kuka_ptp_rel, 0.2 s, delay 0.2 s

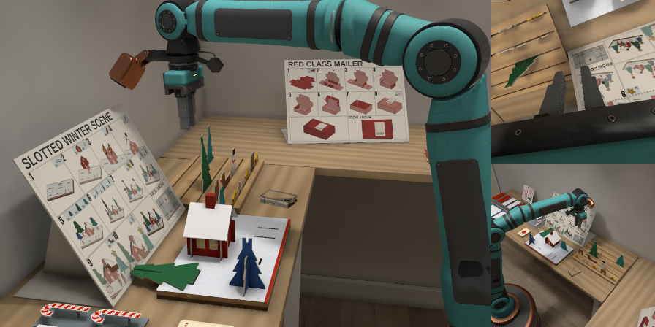R joints 6 8 82 -1 91 -14, 731 -71 234, -4 -1 -100, -14 99 0, 22. Base. Camera 104 933 548, 41 -85 -33, -90 -43 0

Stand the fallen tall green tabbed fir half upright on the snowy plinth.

PTP_REL {A1 -1.18, A2 -0.59, A3 1.11, A4 0.07, A5 -0.84, A6 -7.23}
